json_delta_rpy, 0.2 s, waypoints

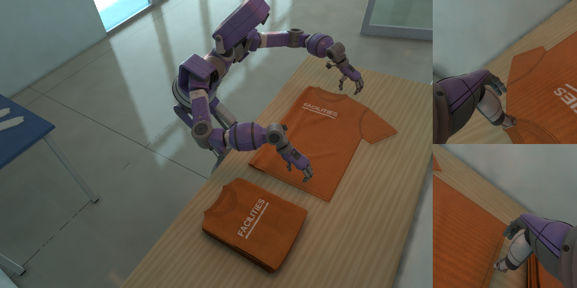R 658 -304 79, 3 0 -100, 100 1 3, 60, tips 15 9 124, 21 85 125, 4 84 125, -12 84 121. L 655 308 81, 4 0 -100, -100 0 -4, 61, tips 15 -9 125, 21 -85 125, 4 -84 125, -13 -85 121. Base. Camera 899 -1063 1134, -44 50 -74, 82 57 -10

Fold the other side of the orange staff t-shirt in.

{"right": {"position": {"x": 22.1, "y": 3.2, "z": -10.0}, "rotation": {"roll": -0.3, "pitch": -3.3, "yaw": -0.2}, "thumb": {"thumb_x": 0.3, "thumb_y": -0.9, "thumb_z": -0.4}, "index": {"index_x": 0.2, "index_y": 0.6, "index_z": -0.2}, "middle": {"middle_x": -0.1, "middle_y": 0.3, "middle_z": -0.3}}, "left": {"position": {"x": 22.1, "y": 3.2, "z": -10.0}, "rotation": {"roll": 0.1, "pitch": -3.4, "yaw": 0.3}, "grip": 0.64, "thumb": {"thumb_x": 0.1, "thumb_y": -0.1, "thumb_z": 0.0}, "index": {"index_x": 0.2, "index_y": -0.8, "index_z": -0.5}, "middle": {"middle_x": -0.3, "middle_y": -0.8, "middle_z": -0.7}}, "base": {"forward": 0.4, "left": 0.6, "turn_left": 0.0}}
